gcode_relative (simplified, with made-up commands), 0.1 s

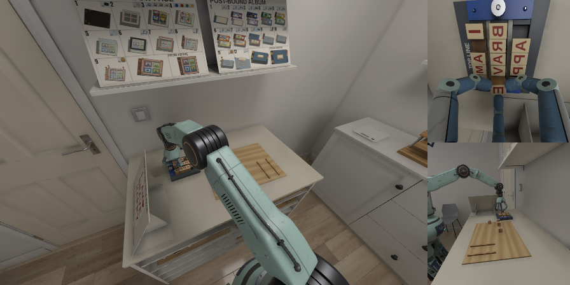R 656 172 67, 10 0 -100, -86 50 -8, 25, tips 0 -21 132, 17 10 133, -18 10 133. Base. Camera 47 177 722, 70 -29 -65, -39 -92 0

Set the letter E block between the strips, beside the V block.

G91 G1 X0.1 Y-0.7 Z-2.9 A0.0 B0.0 C0.0 S10.0
